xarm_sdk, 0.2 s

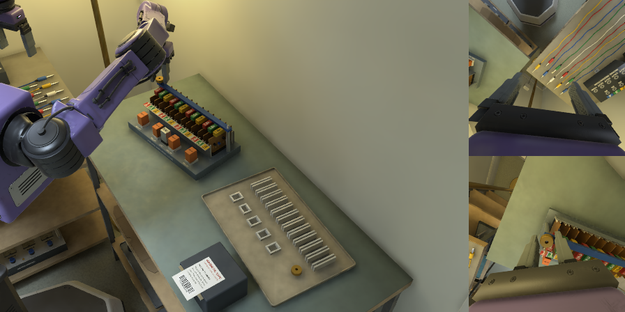R 640 -128 134, 0 0 -100, 18 -98 0, 33. L 443 217 266, 0 0 -100, 0 100 0, 94. Base. Camera -435 -858 1018, 66 29 -69, 40 -91 0
right.set_servo_cartesian([640.4, -128.3, 133.8, -180.0, 0.1, 10.4])
right.set_gripper_position(298)
left.set_servo_cartesian([443.2, 216.7, 266.2, -180.0, 0.0, -179.9])
left.set_gripper_position(850)
base.move(0.0, 0.0, 0.0)

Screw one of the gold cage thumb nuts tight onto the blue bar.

right.set_servo_cartesian([640.6, -128.2, 133.6, -180.0, 0.1, 25.4])
right.set_gripper_position(189)
left.set_servo_cartesian([443.3, 216.9, 266.1, -180.0, 0.0, -179.9])
base.move(0.2, 0.0, 0.0)
